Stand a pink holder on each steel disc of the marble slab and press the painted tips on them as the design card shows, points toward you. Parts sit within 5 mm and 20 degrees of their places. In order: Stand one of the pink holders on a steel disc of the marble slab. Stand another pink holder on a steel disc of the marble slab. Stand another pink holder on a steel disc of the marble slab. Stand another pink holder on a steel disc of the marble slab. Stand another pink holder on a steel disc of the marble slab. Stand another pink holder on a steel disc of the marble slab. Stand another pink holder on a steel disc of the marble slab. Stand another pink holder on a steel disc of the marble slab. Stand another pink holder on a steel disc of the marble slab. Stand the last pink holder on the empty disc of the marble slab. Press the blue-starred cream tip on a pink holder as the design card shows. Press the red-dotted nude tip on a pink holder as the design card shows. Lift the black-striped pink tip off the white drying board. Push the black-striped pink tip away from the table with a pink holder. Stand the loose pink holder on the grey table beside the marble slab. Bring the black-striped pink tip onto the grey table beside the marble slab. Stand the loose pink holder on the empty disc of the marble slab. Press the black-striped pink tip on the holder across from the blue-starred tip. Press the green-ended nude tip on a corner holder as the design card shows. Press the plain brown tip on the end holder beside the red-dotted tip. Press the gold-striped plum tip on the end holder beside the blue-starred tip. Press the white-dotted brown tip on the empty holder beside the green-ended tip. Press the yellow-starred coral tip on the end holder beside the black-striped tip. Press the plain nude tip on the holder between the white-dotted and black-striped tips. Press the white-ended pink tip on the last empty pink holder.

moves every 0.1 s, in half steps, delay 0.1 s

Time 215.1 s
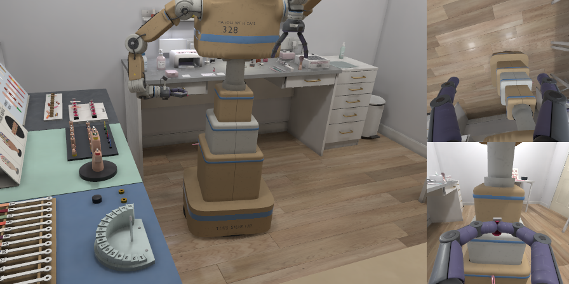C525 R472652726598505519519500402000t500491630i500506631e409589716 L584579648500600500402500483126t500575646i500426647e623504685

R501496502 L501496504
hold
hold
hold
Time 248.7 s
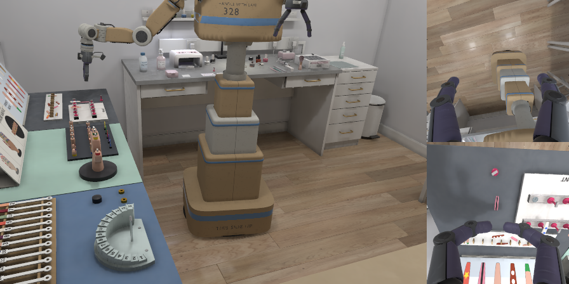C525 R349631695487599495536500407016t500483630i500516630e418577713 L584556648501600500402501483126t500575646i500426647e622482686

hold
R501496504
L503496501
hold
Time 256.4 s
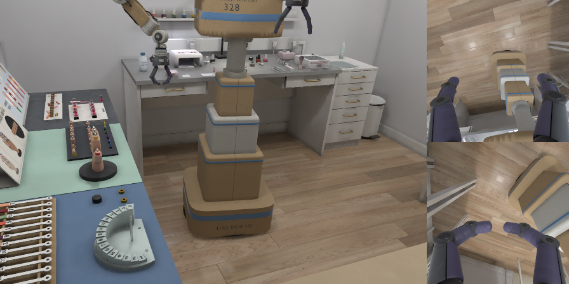C525 R439636708503599486572508569016t500483630i500516630e394529711 L584554648500600500402500483126t500575646i500426647e622479686

R457480561521482506500
R470486542514490504500
R488492521507496502500
R498496507
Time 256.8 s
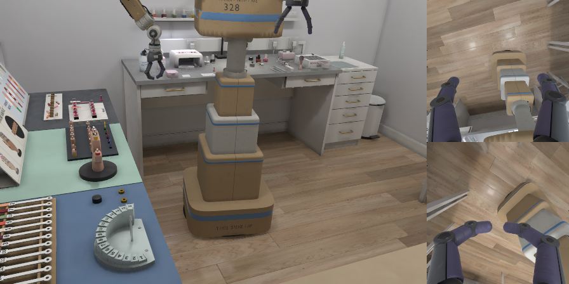C525 R430633720500600500563500577016t500483630i500516630e395520705 L584554648500600500402500483126t500575646i500426647e622479686

hold
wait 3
R503496503
hold
hold
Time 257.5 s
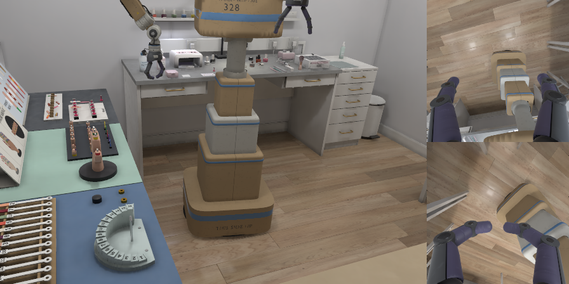C525 R431633720500600500563500577016t500483630i500516630e395520704 L584554648500600500402500483126t500575646i500426647e622479686

hold
B500497500
B502489501
B505479501
B508468501
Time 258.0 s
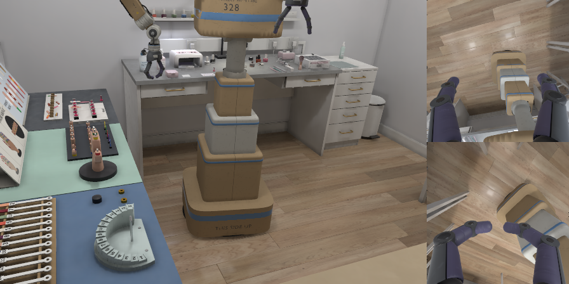C525 R429633719500600500563500577016t500483630i500516630e393520703 L583554648500600500402500482126t500575646i500426647e620479685

B510457501
R496500499 B512449501
B513443501
B514439501
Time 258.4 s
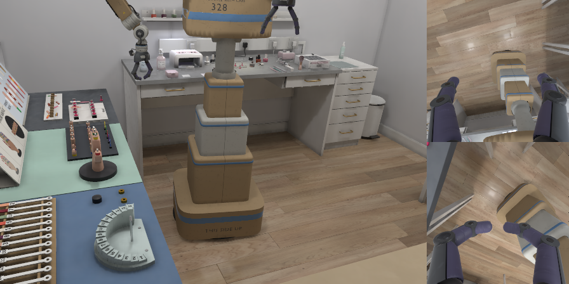C525 R413633712500600500563500578016t500483630i500516630e377520696 L567554641500600500402500482126t500575646i500426647e604479678

B516434502
B516433502
B515436501
B514439501
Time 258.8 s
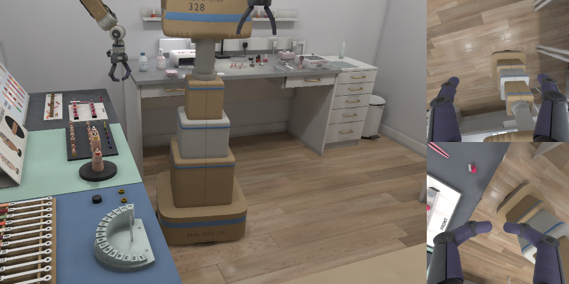C525 R387633700500600500563500578016t500483630i500516630e351520684 L541554630501600500402501482126t500575646i500426647e579479668

B513444501
B512450501
B510459501
B507469501
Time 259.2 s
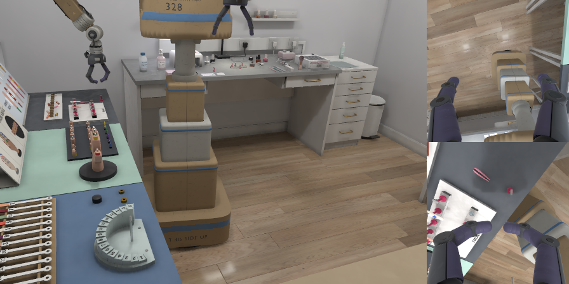C525 R364633690500600500562500578016t500483630i500516630e329520674 L519554620501600500402501482126t500575646i500426647e557479658

B504480500
B502490500
hold
hold
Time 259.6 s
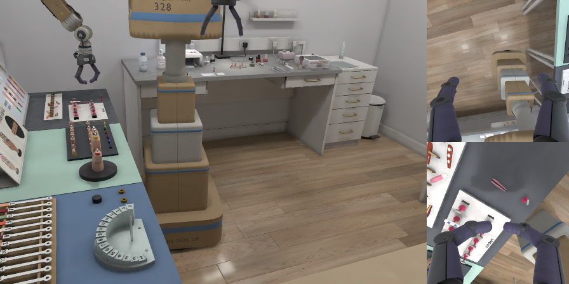C525 R355633686500600500562499578016t500483630i500516630e320520670 L510554616501600500402501481126t500575646i500426647e549479654

hold
hold
hold
hold
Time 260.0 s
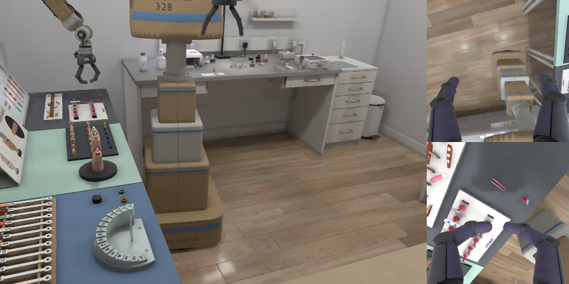C525 R356633686500600500562500578016t500483630i500516630e320520670 L510554616500600500402500481126t500575646i500426647e548479654

hold
hold
Rt500495506i500506506
Rt500479515i500522515
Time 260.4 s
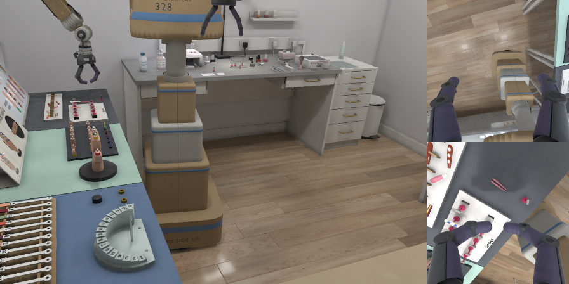C525 R356633686500600500562500578016t500483630i500516630e320520670 L510554616500600500402500481126t500575646i500426647e548479654

Rt500460517i500543517
Rt500453510i500550510
Ri500537502
Rt500479498i500520498
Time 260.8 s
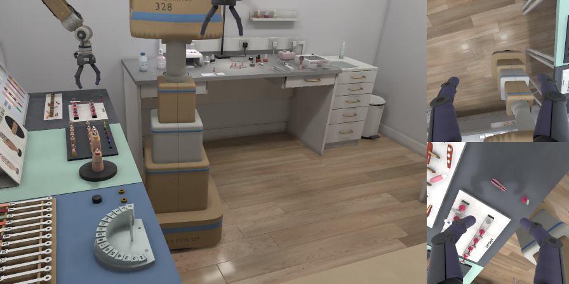C525 R356633686500600500562500578091t500446648i500554649e320520670 L510554616500600500402501481126t500575646i500426647e548479654

Rt500491498
hold
Rt500503500i500496500
R501498504t500513500i500488500
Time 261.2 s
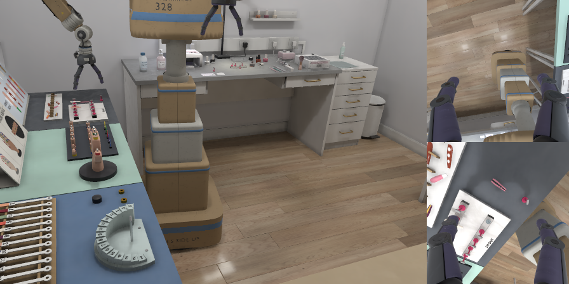C525 R356633686500600500562500578126t500426646i500574647e320520670 L510554616500600500402500481126t500575646i500426647e548479654

R502500506
R503500508t500510499i500490499
R505500509t500506499i500490499
R505500509t500505500i500489500
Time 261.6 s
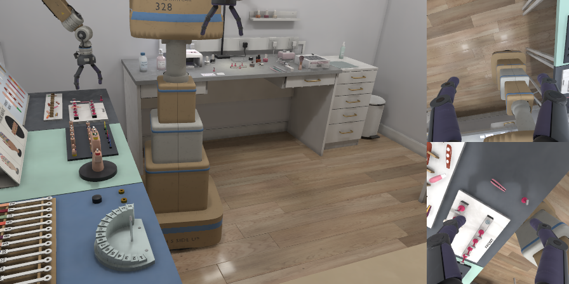C525 R356634686500600500562500578106t500439646i500561647e320521670 L510554616500600500402500481126t500575646i500426647e548479654

R505500509t500505500i500488500
R504502511t500506500i500488500
R504504513t500507500i500488500
R506504513t500508500i500488500
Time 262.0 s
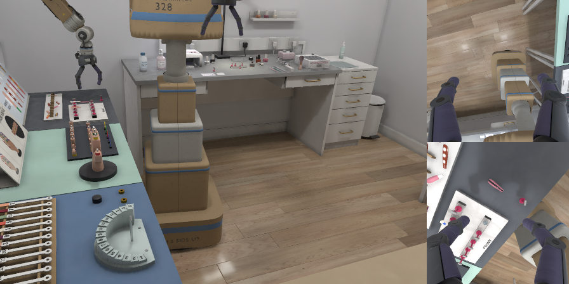C525 R357634688500600500562500578086t500446646i500548647e320522672 L510554616500600500402500481126t500575646i500426647e548479654

R506504513t500508500i500488500
R507504515t500508500i500488500
R507504515t500508500i500488500
R507504515t500508500i500488500
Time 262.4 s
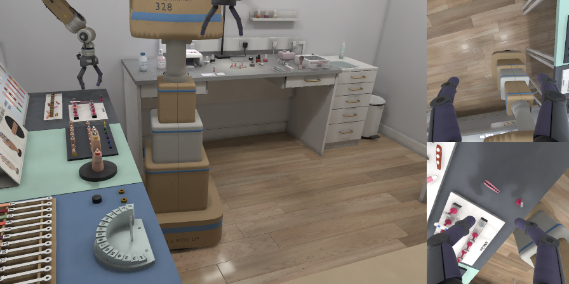C525 R358636690500600500562500578062t500455646i500534647e319525674 L510554616500600500402500481126t500575646i500426647e548479654

R508506516t500511500i500488500
R508508518t500512500i500488500
R510508518t500512500i500495500
R508508518t500512500i500495500
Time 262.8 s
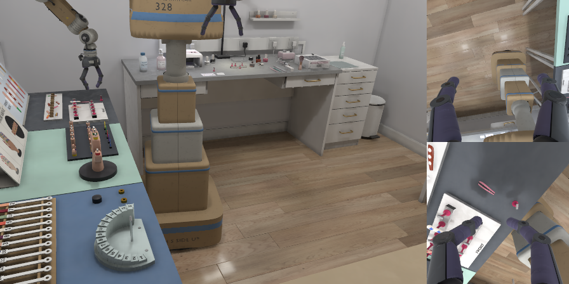C525 R359638693500600500562500578036t500468646i500520647e319528678 L510554616500600500402500481126t500575646i500426647e548479654

R508508518500502500500t500512500
R508508516t500505498i500489496
R507506515t500503500i500499500
R509506514t500506498i500491497
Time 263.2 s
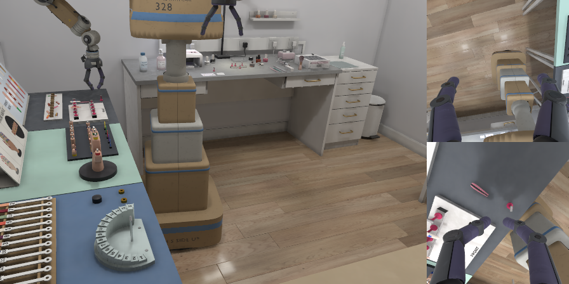C525 R360640696500600500563499578016t500481646i500514646e319532681 L510554616500600500402500481126t500575646i500426647e548479654

R507508515t500515495i500483492
R507508515t500501500i500501500
R506506513t500497502i500509503
R506506513
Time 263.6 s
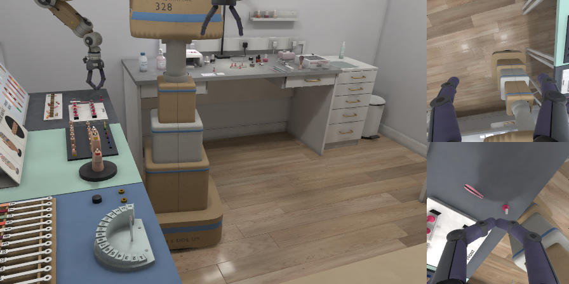C525 R362642699500600500563499578000t500489643i500504642e320535685 L510554616500600500402500481126t500575646i500426647e548479654

R506506511
R506506511499500503500
R505506509
R503506509
